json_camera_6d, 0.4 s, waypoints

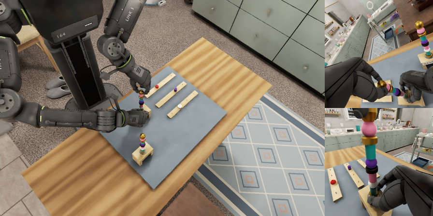R -85 16 913, 9 -17 98, 98 20 -5, 8, tips 17 23 104, 14 49 104, 5 38 52, -8 36 47, -18 35 43. L -78 -61 793, -7 49 87, -96 -28 8, 5, tips 14 -27 104, 13 -54 105, 5 -37 60, -8 -34 54, -18 -33 49. Base. Camera 892, 7 -49 -87
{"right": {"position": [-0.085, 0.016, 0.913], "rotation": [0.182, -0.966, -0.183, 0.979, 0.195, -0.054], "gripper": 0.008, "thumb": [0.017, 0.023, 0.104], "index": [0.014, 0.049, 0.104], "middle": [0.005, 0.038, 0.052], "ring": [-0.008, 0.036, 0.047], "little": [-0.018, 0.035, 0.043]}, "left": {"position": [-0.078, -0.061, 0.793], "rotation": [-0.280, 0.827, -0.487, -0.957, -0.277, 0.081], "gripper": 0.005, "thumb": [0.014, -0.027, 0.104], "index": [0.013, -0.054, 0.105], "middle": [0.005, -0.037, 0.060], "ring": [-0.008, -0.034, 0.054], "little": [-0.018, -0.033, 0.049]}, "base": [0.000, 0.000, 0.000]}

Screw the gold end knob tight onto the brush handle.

{"right": {"position": [-0.087, 0.020, 0.923], "rotation": [0.189, -0.966, -0.179, 0.979, 0.199, -0.041], "gripper": 0.000, "thumb": [0.014, 0.038, 0.100], "index": [0.016, 0.037, 0.100], "middle": [0.005, 0.038, 0.052], "ring": [-0.008, 0.036, 0.047], "little": [-0.017, 0.034, 0.044]}, "left": {"position": [-0.077, -0.060, 0.793], "rotation": [-0.951, 0.231, -0.207, -0.303, -0.839, 0.452], "gripper": 0.000, "thumb": [0.014, -0.042, 0.099], "index": [0.016, -0.039, 0.100], "middle": [0.005, -0.037, 0.055], "ring": [-0.008, -0.033, 0.051], "little": [-0.017, -0.033, 0.047]}, "base": [0.000, 0.000, 0.000]}
